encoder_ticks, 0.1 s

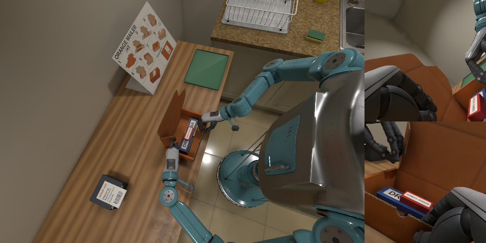R joints 30 34 -62 121 4 -63 80, 418 -39 951, 13 42 -90, 99 0 14, 0, tips 16 41 123, 20 53 125, 5 52 124. L joints 40 37 -46 81 130 -43 -84, 516 91 1021, 23 -67 -71, -23 67 -70, 0, tips 15 -41 124, 22 -50 125, 4 -48 124. Torso joints 406. Base. Camera 378 243 1762, 18 -34 -92, -94 -32 -7
2386,2431,1347,3422,2091,1326,2963,0,16,41,123,20,53,125,5,52,124,2499,2473,1527,2974,3527,1559,1092,0,15,-41,124,22,-50,125,4,-48,124,406,0,0,2048

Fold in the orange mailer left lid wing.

2386,2429,1345,3421,2091,1327,2962,0,19,69,108,20,31,115,5,43,119,2523,2450,1493,2968,3518,1641,1112,0,15,-44,123,21,-48,124,4,-49,124,406,0,0,2048
